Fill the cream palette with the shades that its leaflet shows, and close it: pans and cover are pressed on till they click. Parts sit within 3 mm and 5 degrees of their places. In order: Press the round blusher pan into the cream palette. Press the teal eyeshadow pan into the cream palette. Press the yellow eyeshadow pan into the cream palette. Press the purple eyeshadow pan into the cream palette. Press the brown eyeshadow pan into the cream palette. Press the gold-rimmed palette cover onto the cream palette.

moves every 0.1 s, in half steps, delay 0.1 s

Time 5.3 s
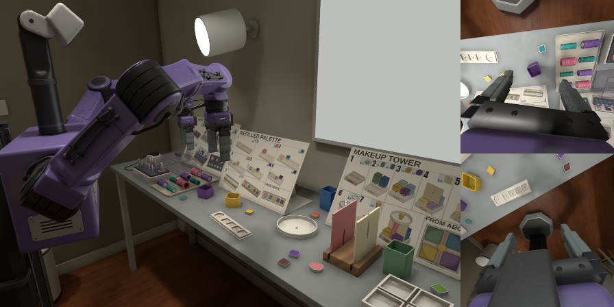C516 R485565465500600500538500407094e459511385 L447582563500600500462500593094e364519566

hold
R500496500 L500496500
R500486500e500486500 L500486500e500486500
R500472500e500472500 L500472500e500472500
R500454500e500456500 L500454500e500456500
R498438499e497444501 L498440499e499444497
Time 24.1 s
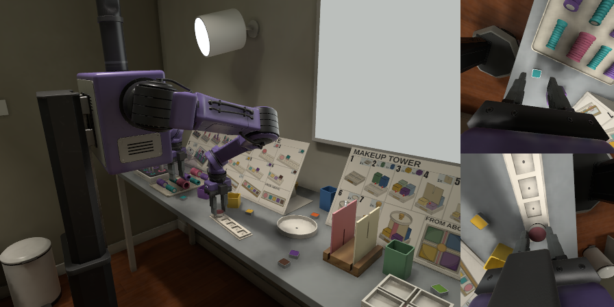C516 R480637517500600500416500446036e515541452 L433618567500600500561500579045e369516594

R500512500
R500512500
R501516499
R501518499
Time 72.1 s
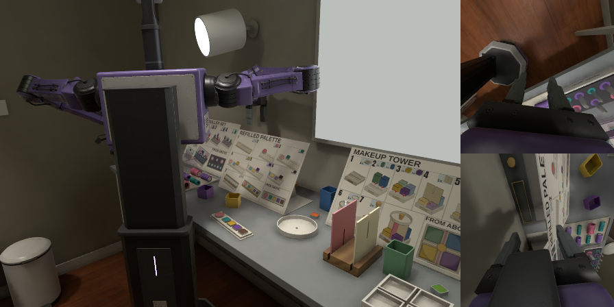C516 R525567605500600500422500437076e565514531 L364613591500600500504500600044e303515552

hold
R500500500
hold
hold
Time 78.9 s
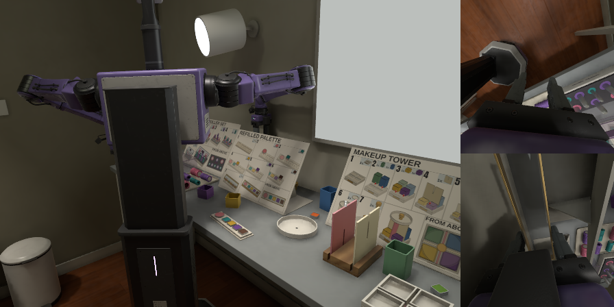C516 R532589617500600501422501437056e563515541 L364613591500600500504500600044e303515553

R480350487498498500500e500472488
R452374472498492500500e500476490
R420402455498484500500e499482496
R392444441498476500500
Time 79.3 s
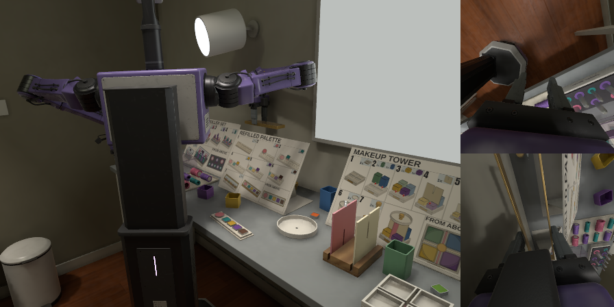C516 R528567615500600501423500436056e563511538 L364613591500600500504500600044e303515553

R375480432498472500500
R369514430498472500500
R367536429498472502500
R370558434500470502500
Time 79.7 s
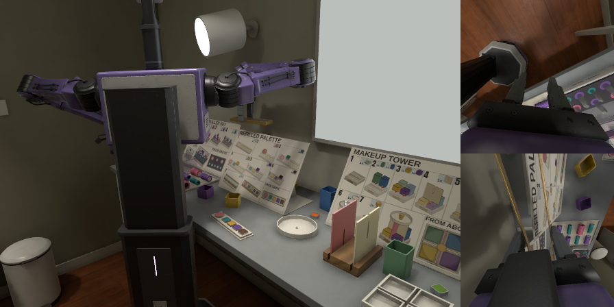C516 R508565604501600500434501425056e562508540 L364613591500600500504500600044e303515553

R376574437500470502500
R385590442500470502500
R391600447500470502500
R398610452500470502500
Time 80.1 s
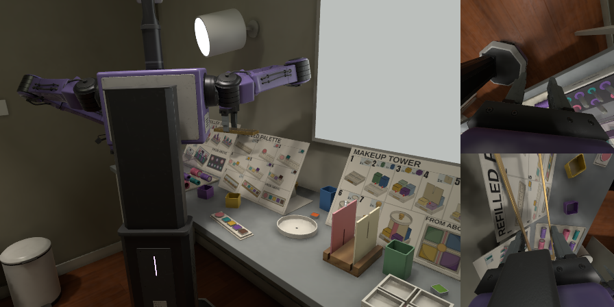C516 R490577595501600500446501416056e558508549 L364613591500600500504500600044e303515553

R401616457500470502500
R403620457500470502500
R405622459500472502500e435552595
R405622457499472504500e423560594
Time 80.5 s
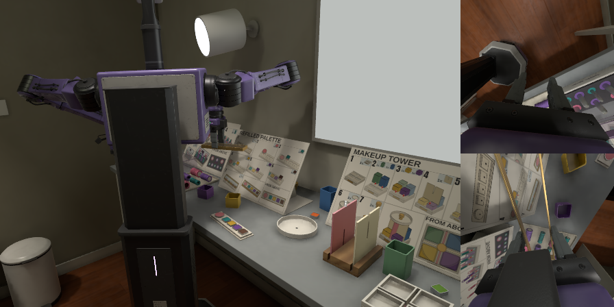C516 R477592590501600500458501409056e553510560 L364613591500600500504500600044e303515553

R405620457499472504500e418566589
R411612460500474502500e415566578
R421600464500476502500e421564565
R437578472500482502500e434554547
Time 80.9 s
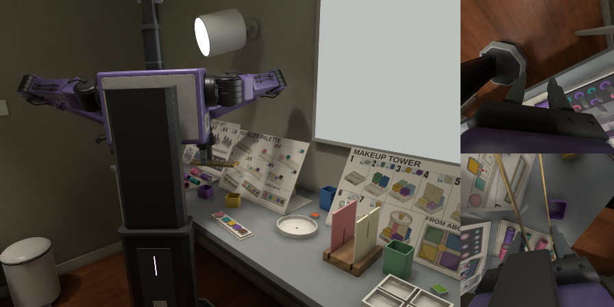C516 R464610584501600500471500404056e541519574 L364613591500600500504500600044e303515553

R455558479500486502500
R474534488
R487518492
hold
